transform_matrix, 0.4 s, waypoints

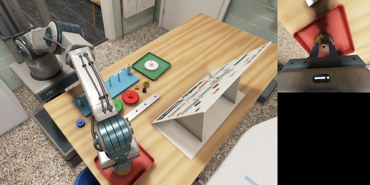R 732 -80 30, 0 2 -100, 45 89 2, 32. Base. Camera 885 -177 617, -41 47 -78, 74 68 1
matrix: -0.895 0.446 0.005 0.732 0.446 0.895 0.016 -0.080 0.003 0.016 -1.000 0.030; gripper: 0.032
base: 0.000 0.000 0.000

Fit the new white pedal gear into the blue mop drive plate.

matrix: -0.895 0.446 0.008 0.732 0.446 0.895 0.015 -0.080 -0.001 0.018 -1.000 0.042
